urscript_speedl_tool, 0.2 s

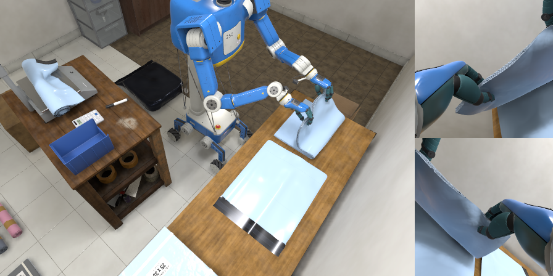R 501 1034 808, 42 84 -34, 65 -54 -54, 8, tips 16 47 123, 21 70 126, 4 70 125. L 641 1023 952, 41 85 -34, -65 53 55, 7, tips 17 -30 126, 22 -53 126, 8 -51 127. Base. Camera 1967, 1 83 56, 100 -1 0

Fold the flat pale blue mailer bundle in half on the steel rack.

speedl(in_tool([-0.001, 0.044, -0.022, 0.15, -0.02, -0.02]), a=5) # right
rq_move(255) # right
set_thumb([0.000, 0.000, 0.000]) # right
set_index([0.000, 0.000, 0.000]) # right
set_middle([0.000, 0.000, 0.000]) # right
speedl(in_tool([0.000, -0.044, -0.003, -0.10, 0.00, 0.01]), a=5) # left
rq_move(255) # left
set_thumb([0.000, 0.000, 0.000]) # left
set_index([0.000, 0.000, 0.000]) # left
set_middle([0.000, 0.000, 0.000]) # left
set_base([0.000, 0.000, 0.00])
